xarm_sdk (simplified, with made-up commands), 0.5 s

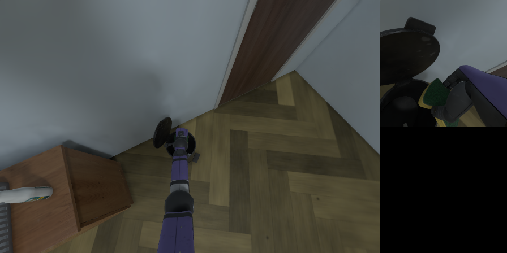R 539 111 536, -1 -1 -100, 99 16 -1, 39, tips 16 14 123, 20 68 123, 4 67 123, -13 63 121, -28 63 108. Base. Camera 255 7 1489, 36 4 -93, 12 -99 0
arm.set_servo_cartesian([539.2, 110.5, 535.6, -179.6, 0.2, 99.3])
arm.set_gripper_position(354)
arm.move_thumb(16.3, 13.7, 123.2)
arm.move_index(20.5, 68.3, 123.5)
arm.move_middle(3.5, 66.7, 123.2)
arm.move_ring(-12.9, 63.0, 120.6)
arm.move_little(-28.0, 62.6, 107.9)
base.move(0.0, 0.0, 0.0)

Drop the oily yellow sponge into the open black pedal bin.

arm.set_servo_cartesian([540.1, 110.6, 488.8, -179.7, 0.2, 99.3])
arm.set_gripper_position(214)
arm.move_thumb(14.8, 24.4, 122.0)
arm.move_index(20.5, 65.0, 123.2)
arm.move_middle(3.7, 64.5, 122.5)
arm.move_ring(-12.1, 60.8, 119.0)
arm.move_little(-27.8, 61.9, 107.8)
